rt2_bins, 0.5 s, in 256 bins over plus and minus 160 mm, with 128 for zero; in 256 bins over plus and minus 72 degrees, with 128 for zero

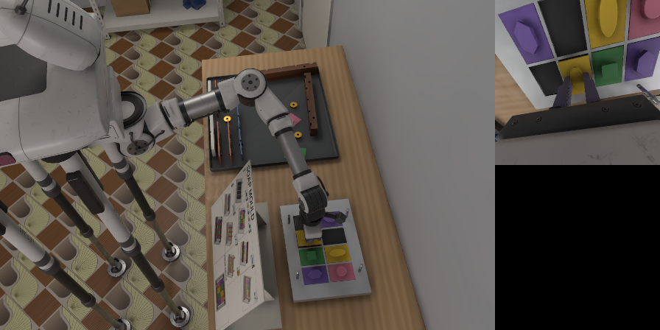R 684 -290 49, 0 0 -100, -14 -99 0, 23. Base. Camera 445 -861 1336, 7 56 -82, 97 -23 -7

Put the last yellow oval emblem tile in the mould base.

0 127 128 123 128 127 127 219 128 128 128
